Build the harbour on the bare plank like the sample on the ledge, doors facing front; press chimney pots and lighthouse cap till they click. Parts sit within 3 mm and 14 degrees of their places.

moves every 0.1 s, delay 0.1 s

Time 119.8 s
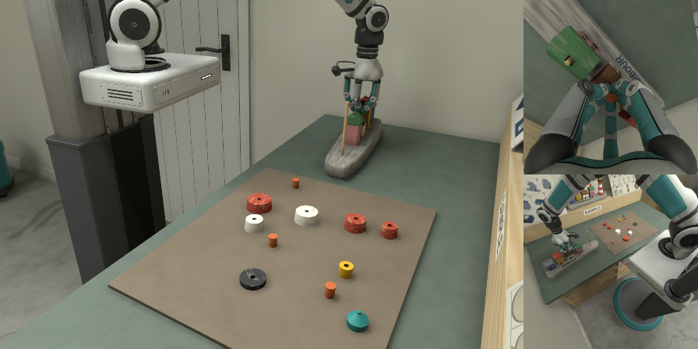C526 R572587539499600501551500586009t500488645i512496646m508510646r493510645l489497646e490468518

R498495499
hold
hold
R498496499t500514491i480507486m487482486r512483487l521506486
Rt500499500i499500500m500499500r500499500l501500500
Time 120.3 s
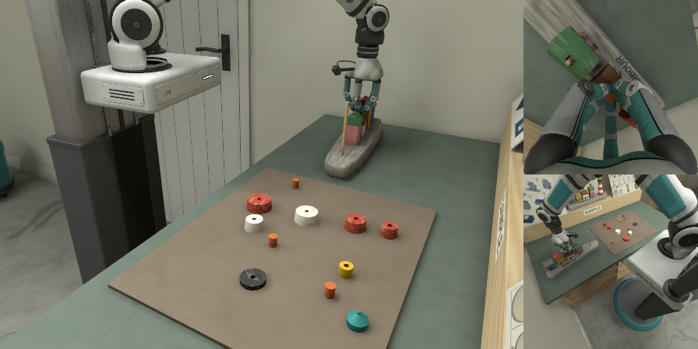C526 R572587539498600501551500586009t500488645i512496646m508510646r493510646l489497646e490467518

R498497499i500499500m500500499r500500499l500500499
Ri500500499m500500499r500500499l500500499
Rt500500499i500500499m500500499r500500499l500500499
R499498499t500499499i500500499
Rt500495500i504498499m502503499r498502499l496498499
Rt500492500i507498499m503504499r497504499l493497499
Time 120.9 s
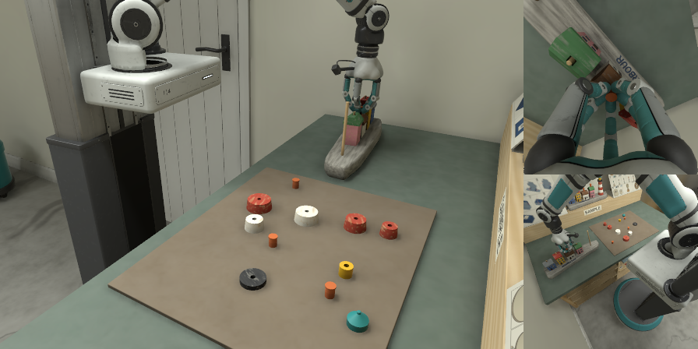C526 R572586538498600501551500586015t500486646i514495647m510513647r491513646l486496647e490467518

Rt500495501i507498500m503505499r496505500l494498500
Ri504499501m502503501r498503501l497499501
Ri501500501m500501501r499501501
hold
R498497500
R498488499
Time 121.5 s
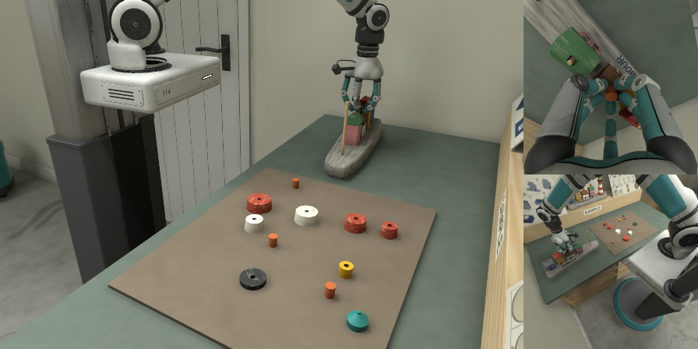C526 R572586538498600501551500586027t500479646i521493647m513517647r487518647l480494647e490467518

R497477498
R493466492
R487461484t500498500i501500500m501501500r499501500l498499500
R480462473500501500500i502500500m501502500
R474468464t500498500
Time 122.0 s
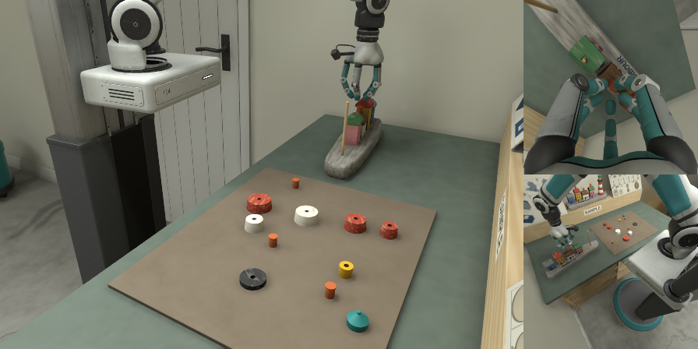C526 R569573535499600501551500586027t500479646i520493647m512517647r487518647l480494647e484460515

R469476459500501500500
R467483457
R466490455499501500500
R466495455499502500500
R465500455
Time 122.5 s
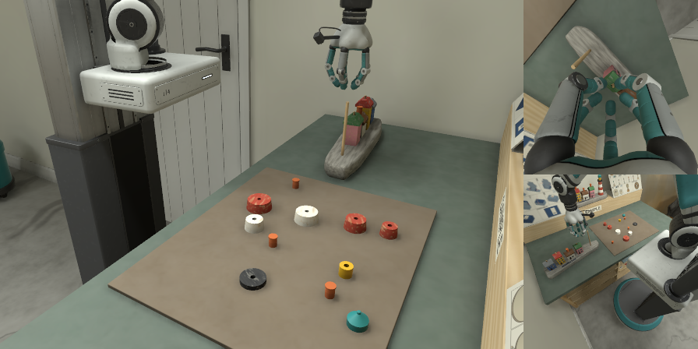C526 R554562514499600501553500585030t500477646i522493647m513519647r486518647l478493647e467447505

R466504455500501500500
R466509455500501500500
R467513456499502500500
R468518457
R469523459499501500500
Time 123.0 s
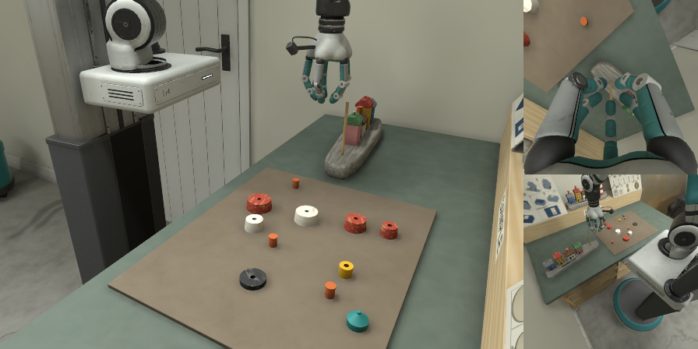C526 R536566490500600501555499583030t500477646i522493647m513519647r486518647l478493647e456441498

R471530462500501500500
R474534466
R479538472499501500500
R483538479499502500500
R488533487
